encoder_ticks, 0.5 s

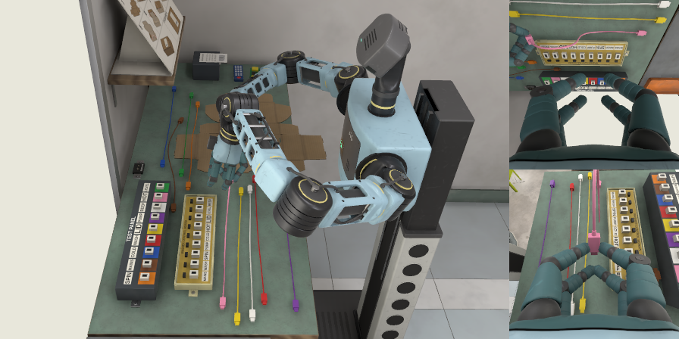R joints 65 58 -73 114 107 -57 45, 428 -66 140, -1 71 -70, 100 1 -1, 9, tips 18 -12 130, 19 13 131, -19 5 128, -19 -5 128. L joints 114 37 -92 108 99 -92 -19, 461 100 280, 24 1 -97, 0 100 1, 23, tips 19 20 129, 19 -19 129, -19 -19 129, -19 19 129. Torso joints 686. Base. Camera 427 1132 1173, -4 -77 -64, -100 3 4
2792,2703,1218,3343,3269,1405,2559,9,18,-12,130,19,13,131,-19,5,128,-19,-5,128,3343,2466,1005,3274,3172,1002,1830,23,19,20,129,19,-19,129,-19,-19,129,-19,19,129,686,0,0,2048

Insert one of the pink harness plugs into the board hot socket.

2574,2600,1339,3288,3515,1600,2267,0,18,4,123,19,-14,116,-19,-13,117,-19,13,117,3416,2355,1038,3389,3141,1011,2060,28,19,23,131,19,-21,131,-19,-21,131,-19,21,131,686,0,0,2048
